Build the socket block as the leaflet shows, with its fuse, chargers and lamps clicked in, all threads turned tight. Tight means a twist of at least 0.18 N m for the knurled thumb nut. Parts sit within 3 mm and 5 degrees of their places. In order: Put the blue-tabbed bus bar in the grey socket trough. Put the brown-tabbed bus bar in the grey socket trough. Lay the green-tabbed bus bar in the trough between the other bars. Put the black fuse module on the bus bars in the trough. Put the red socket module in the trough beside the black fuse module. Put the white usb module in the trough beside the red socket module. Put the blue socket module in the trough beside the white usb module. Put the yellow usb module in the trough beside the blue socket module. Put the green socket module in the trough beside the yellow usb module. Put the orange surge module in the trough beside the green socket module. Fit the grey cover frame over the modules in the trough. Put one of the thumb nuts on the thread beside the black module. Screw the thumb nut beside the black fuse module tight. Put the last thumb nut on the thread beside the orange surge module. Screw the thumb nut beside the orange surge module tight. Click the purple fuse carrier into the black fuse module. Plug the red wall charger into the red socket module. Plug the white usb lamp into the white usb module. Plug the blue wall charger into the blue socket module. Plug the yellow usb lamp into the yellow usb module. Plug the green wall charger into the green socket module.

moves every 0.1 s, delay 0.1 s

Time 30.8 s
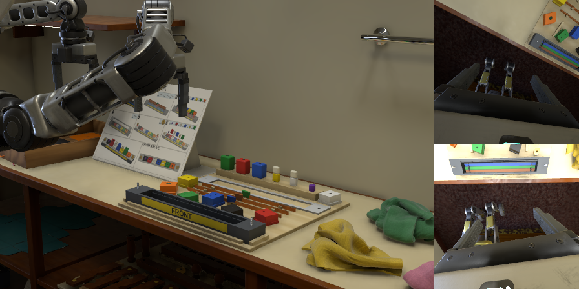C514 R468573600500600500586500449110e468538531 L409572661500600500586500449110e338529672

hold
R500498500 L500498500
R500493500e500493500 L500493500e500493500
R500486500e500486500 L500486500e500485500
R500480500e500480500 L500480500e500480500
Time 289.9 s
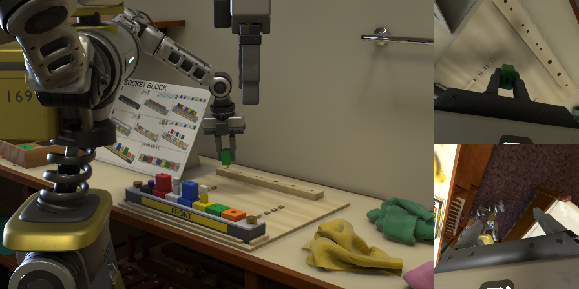C514 R509539458500600500499500400110e450503423 L507623681511599508595492469025e441529675

L498497460499533498500
L499497460498533498500
L499498459498533499500
L499498459498533499500
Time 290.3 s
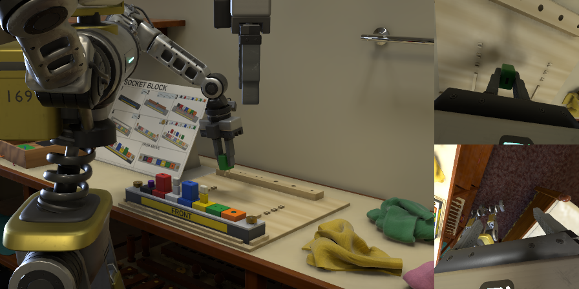C514 R509539458500600500499500400110e450503423 L506622666515599501572490432025e439527674

L498499459498533499500
L498499460498533499500
L498499460498533499500
L498499459497533499500
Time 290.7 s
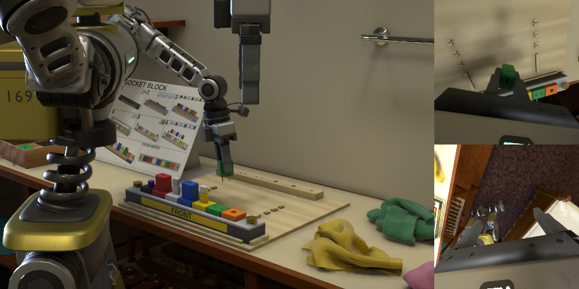C514 R509539458500600500499500400110e450503423 L505622648514599491530487406025e440528674

L497499459497533500500
L497499460498533500500
L497499460498534500500
L496500460498533501500
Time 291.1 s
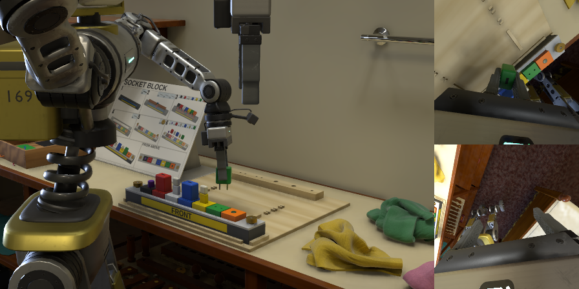C514 R509539458500600500499500400110e450503423 L503621628506598481474483405025e446535675

L496500462498532501500
L497500465498530501500
L498500474498522501500
L499500484499514501500
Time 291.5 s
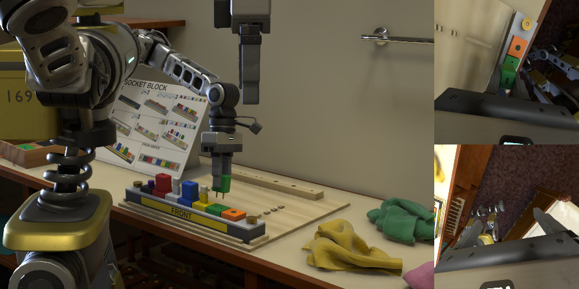C514 R509539458500600500499500400110e450503423 L502621614496597478440480423025e453544674

L499500493
hold
L500500500500500500500
hold
L500501500
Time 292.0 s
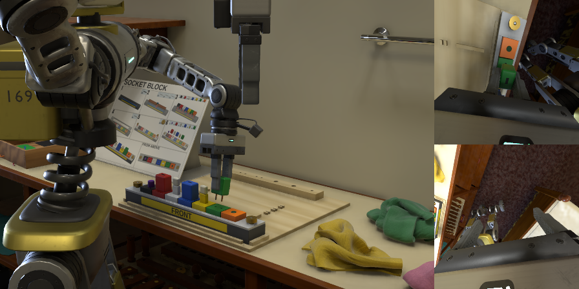C514 R509539458500600500499500400110e450503423 L501621611493597478433479428025e456548673

L500505500
L499509500500501500500
L499510500
L499509500
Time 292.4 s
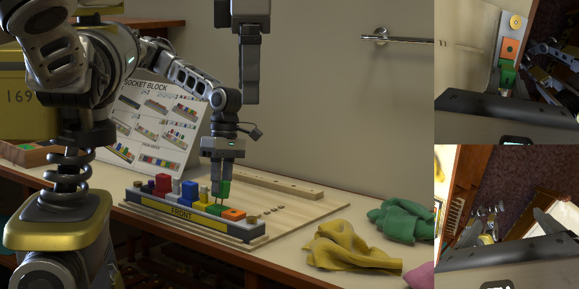C514 R509539458500600500499500400110e450503423 L501624611493597478433479429025e457548673

L501505501
L502502502501500500500
L502502502
L502501502502500499500
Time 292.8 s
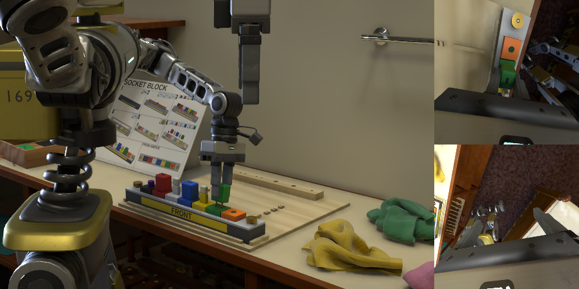C514 R509539458500600500499500400110e450503423 L501626612493597478433479429025e457550673

L501500501505500495500
L499501500508500492500
L498501499510500491500
L498501498510500491500
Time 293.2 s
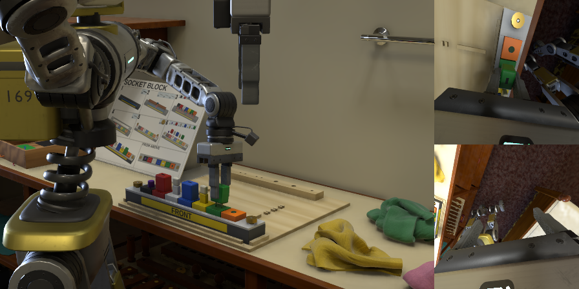C514 R509539458500600500499500400110e450503423 L501626611500599486431490428025e457550673

L499501499507500494500
hold
hold
L500505500
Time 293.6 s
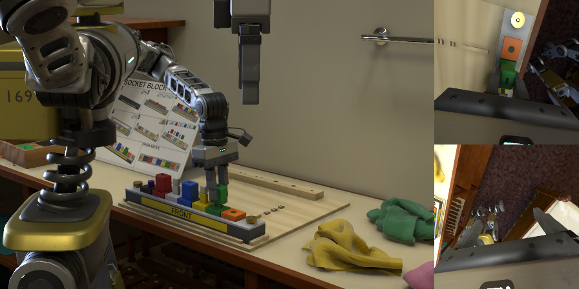C514 R509539458500600500499500400110e450503423 L500626611507600494431500428025e458552672

L500509500
L500512500
L500513500
L500514501
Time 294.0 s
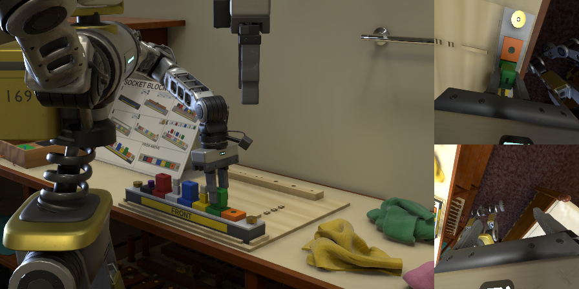C514 R509538458500600500499500400110e450503423 L501629611508600494431501428025e458553672

L500515501
L500513501
L500512501
L500506501
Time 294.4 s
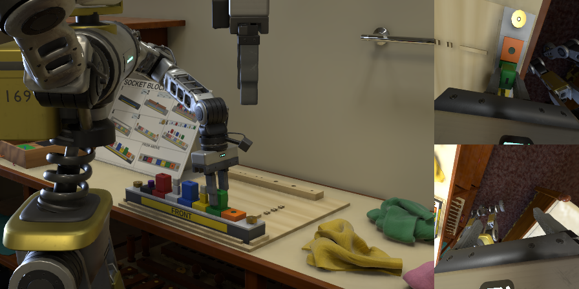C514 R509539458500600500499500400110e450503423 L501629611508599493431500428025e458553672

L500500501
L500498501
hold
hold
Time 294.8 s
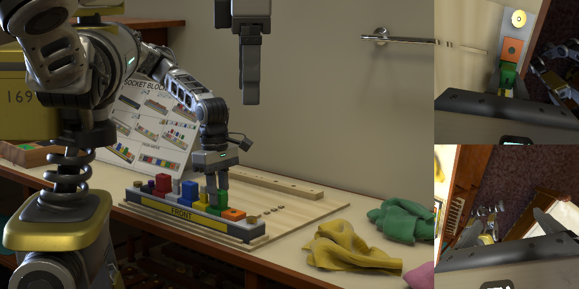C514 R509538458500600500499500400110e450504423 L501629611507600493431500428025e458553672

hold
L500500500500500500500
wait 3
L500500500500500500523
hold
hold
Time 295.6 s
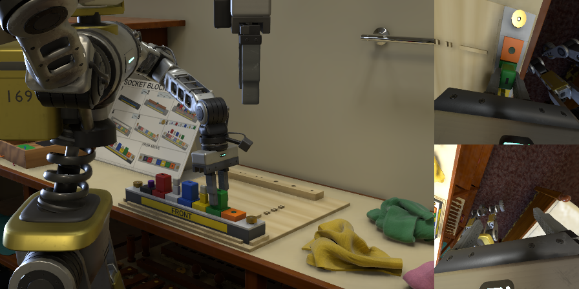C514 R509538458500600500499500400110e450503423 L501629611507599493431500428047e458553672

hold
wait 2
L497479506500500500497
L494460515501500501500
L488460527
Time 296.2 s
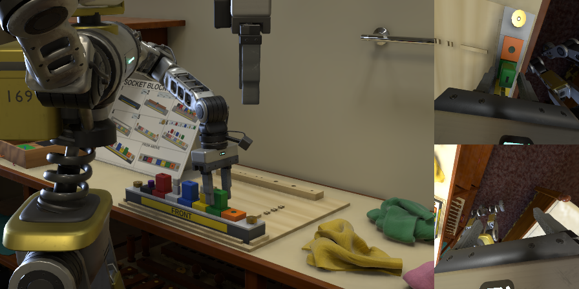C514 R509539458500600500499500400110e450503423 L500626612507600493431500428045e457551673

L483470537501500501500
L482479543501499502500
L481487545502500502500
L480493545502500502500
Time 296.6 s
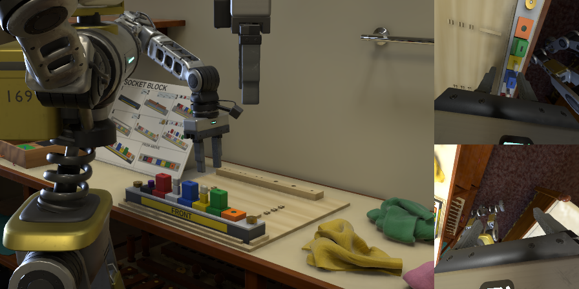C514 R509539458500600500499500400110e450503423 L494612627505600495431500427045e442529675

L481496545502500502500e470467488
L481500546502500502500e475475488
L481502546501500502500e481480489
L481504545501499502500e486484491
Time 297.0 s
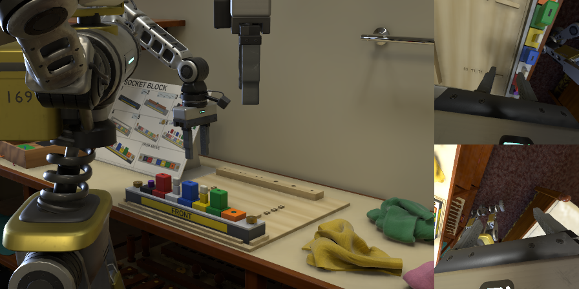C514 R509539458500600500499500400110e450504423 L486610646503600498431500427045e429514670

L482505541502500502500e490490493
L487505530
L492504519501500501500
L496502509
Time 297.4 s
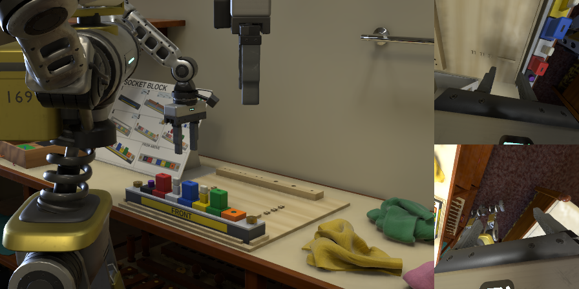C514 R509539458500600500499500400110e450504423 L479612664500600499432500427045e424509667

hold
hold
hold
hold
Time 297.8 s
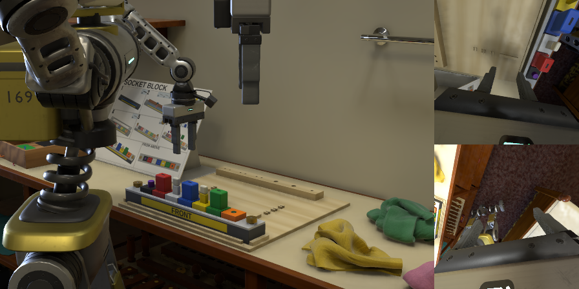C514 R509538458500600500499500400110e450504423 L478612666500600500432500427045e424509667

hold
hold
hold
hold
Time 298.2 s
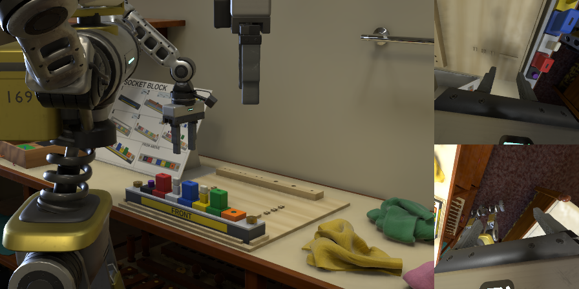C514 R509539458500600500499500400110e450504423 L478612666500600500432500427045e424509667

hold
hold
hold
hold
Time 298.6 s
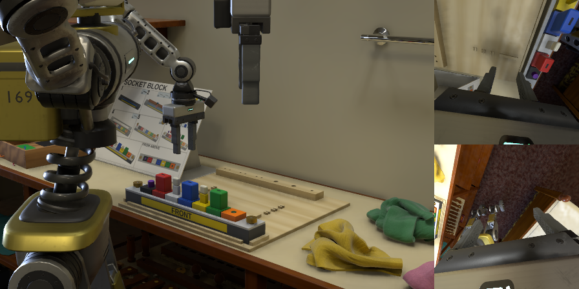C514 R509539458500600500499500400110e450504423 L478612666500600500432500427045e424509667

done
